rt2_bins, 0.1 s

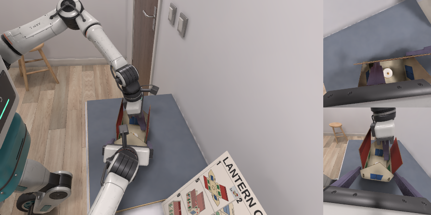R 484 -4 81, 19 75 -64, 97 -24 0, 121. L 552 93 56, 27 -7 -96, -25 -97 0, 0. Camera 412 -449 679, 26 70 -67, 96 -24 13

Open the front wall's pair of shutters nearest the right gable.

0 128 128 128 128 128 128 26 129 128 126 127 125 128 207
